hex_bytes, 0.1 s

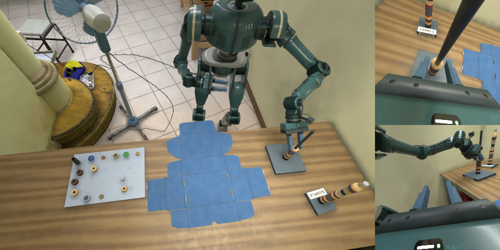R 221 805 776, 98 -1 -20, -20 -1 -98, 42. L 521 836 420, 15 64 -75, -98 -1 -20, 39. Base. Camera 967, 1 84 54, 100 -1 0

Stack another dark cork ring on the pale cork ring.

8008008008008008009E77F48057C480080080099A800800800
